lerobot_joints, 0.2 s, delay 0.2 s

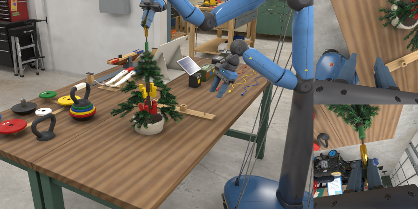R joints -18 61 75 24 -107 -28, 696 80 520, 29 51 -81, -86 50 1, 13. L joints -10 -15 140 0 -102 -138, 381 162 223, 37 -7 -93, 49 -84 25, 40. Torso joints 778. Base. Camera 663 1576 763, -1 -92 -39, -100 1 -1
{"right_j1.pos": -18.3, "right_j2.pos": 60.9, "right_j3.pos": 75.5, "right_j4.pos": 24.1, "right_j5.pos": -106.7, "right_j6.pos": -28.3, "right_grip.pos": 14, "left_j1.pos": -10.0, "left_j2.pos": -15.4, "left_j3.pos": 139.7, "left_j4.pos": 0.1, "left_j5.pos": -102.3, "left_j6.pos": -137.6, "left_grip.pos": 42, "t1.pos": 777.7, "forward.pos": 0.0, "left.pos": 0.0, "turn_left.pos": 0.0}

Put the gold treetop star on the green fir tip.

{"right_j1.pos": -18.3, "right_j2.pos": 59.8, "right_j3.pos": 76.0, "right_j4.pos": 24.0, "right_j5.pos": -106.0, "right_j6.pos": -28.5, "right_grip.pos": 0, "left_j1.pos": -10.0, "left_j2.pos": -15.4, "left_j3.pos": 139.7, "left_j4.pos": 0.1, "left_j5.pos": -102.3, "left_j6.pos": -137.6, "left_grip.pos": 42, "t1.pos": 777.7, "forward.pos": 0.0, "left.pos": -0.1, "turn_left.pos": 0.0}
